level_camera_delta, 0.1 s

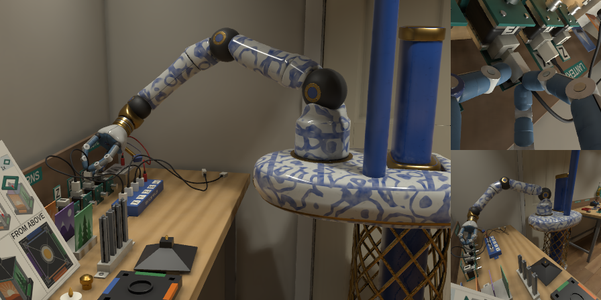R -372 410 1423, -45 54 -71, 6 -77 -63, 10, tips 0 -25 146, 6 1 143, -8 2 144. Base. Camera 510, 0 25 97, 100 0 0

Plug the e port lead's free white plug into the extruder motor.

R500503500500500500497t500500500i488497493m513498493 B500500500
